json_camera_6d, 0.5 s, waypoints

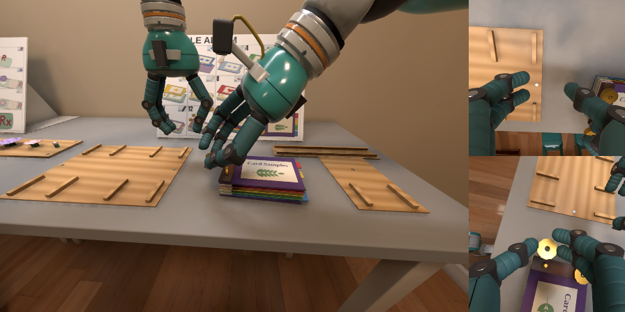R -32 -7 231, -64 63 44, -13 -65 75, 17, tips 0 -18 145, 12 14 145, -12 18 147. L -103 -61 312, 0 87 49, 100 4 -6, 39, tips 0 29 145, 12 -28 147, -12 -28 147. Base. Head -3 30. Camera 188, 0 -87 -50
{"right": {"position": [-0.032, -0.007, 0.231], "rotation": [-0.759, -0.421, -0.497, -0.126, -0.654, 0.746], "gripper": 0.017, "thumb": [0.000, -0.018, 0.145], "index": [0.012, 0.014, 0.145], "middle": [-0.012, 0.018, 0.147]}, "left": {"position": [-0.103, -0.061, 0.312], "rotation": [0.073, -0.490, 0.869, 0.997, 0.039, -0.062], "gripper": 0.039, "thumb": [0.000, 0.029, 0.145], "index": [0.012, -0.028, 0.147], "middle": [-0.012, -0.028, 0.147]}, "base": [0.000, 0.000, 0.000], "head": [-0.052, 0.522]}

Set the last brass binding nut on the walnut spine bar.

{"right": {"position": [-0.026, -0.005, 0.233], "rotation": [-0.759, -0.422, -0.495, -0.125, -0.653, 0.747], "gripper": 0.003, "thumb": [0.000, -0.015, 0.144], "index": [0.012, 0.014, 0.145], "middle": [-0.012, 0.013, 0.145]}, "left": {"position": [-0.103, -0.061, 0.311], "rotation": [0.073, -0.489, 0.869, 0.997, 0.039, -0.062], "gripper": 0.039, "thumb": [0.000, 0.029, 0.145], "index": [0.012, -0.028, 0.147], "middle": [-0.012, -0.028, 0.147]}, "base": [0.000, 0.000, 0.000], "head": [-0.052, 0.522]}
